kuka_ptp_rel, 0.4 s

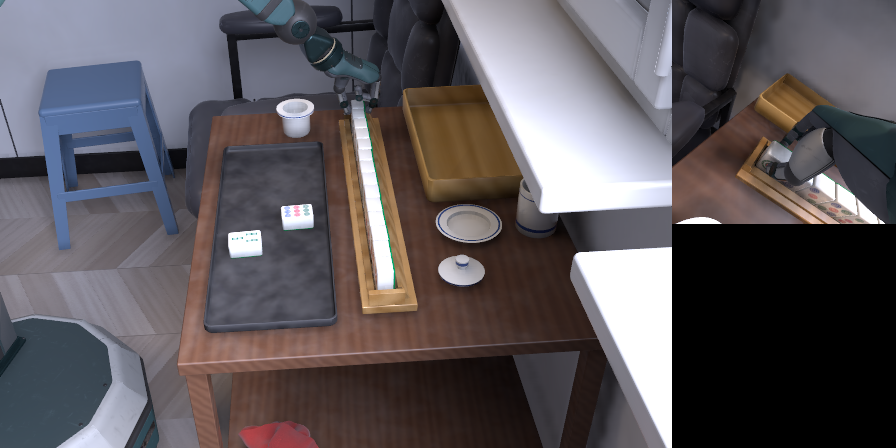R joints -29 86 51 5 18, 691 375 60, -5 18 -98, 97 26 0, 14, tips 16 26 124, 16 65 125, 7 44 66. Torso joints 734. Camera 930 -972 779, -17 79 -59, 98 19 -3

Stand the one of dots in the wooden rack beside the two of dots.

PTP_REL {A1 0.00, A2 -1.84, A3 2.12, A4 -0.30, A5 0.00}
GRIP(33.8)
SET_thumb({thumb_x 0.0, thumb_y -12.5, thumb_z 0.1})
SET_index({index_x 0.0, index_y 14.4, index_z 0.0})
SET_middle({middle_x 0.0, middle_y -0.5, middle_z 3.8})
